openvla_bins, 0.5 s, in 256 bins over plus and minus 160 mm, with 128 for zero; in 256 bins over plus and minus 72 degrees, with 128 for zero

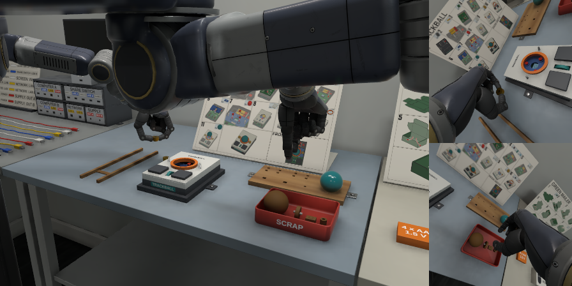R 151 11 684, -1 95 32, 48 -28 83, 12, tips 15 28 124, 15 66 126, 6 44 74, -10 40 66, -21 39 59. L -162 -3 962, 0 95 32, -91 13 -39, 5, tips 18 -32 106, 18 -60 108, 7 -44 64, -10 -41 57, -22 -41 52. Base. Camera 382, 0 -95 -32

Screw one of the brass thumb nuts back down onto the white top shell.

128 128 128 128 128 128 32 128 128 128 128 128 128 128 128 128 128 128 128 128 128 128 139 129 111 128 95 117 0 128 128 128 128 128 128 128 128 128 128 127 128 128 127 127 128 128 128
